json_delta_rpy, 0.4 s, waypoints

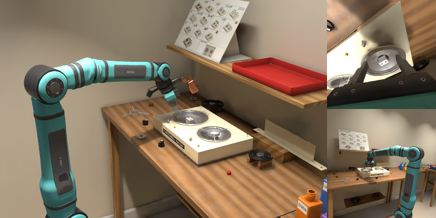R 674 -44 116, 37 -14 -92, 58 80 12, 78. Base. Camera -606 -1194 826, 67 64 -38, 69 -72 -1

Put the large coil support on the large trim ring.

{"arm": {"position": {"x": 12.5, "y": 172.7, "z": -20.1}, "rotation": {"roll": 6.8, "pitch": 11.3, "yaw": -12.8}}, "base": {"forward": -0.1, "left": 0.1, "turn_left": 0.0}}
